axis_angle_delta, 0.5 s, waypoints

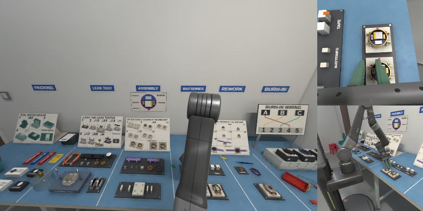R 438 -111 58, 18 -52 -84, -95 -30 -1, 21. Base. Camera -79 27 742, 89 28 -35, 30 -96 0

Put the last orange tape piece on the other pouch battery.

position: 6.1 -4.9 3.1; rotation: 0.01 -0.18 0.98 35.0
base: 0.0 0.0 0.0
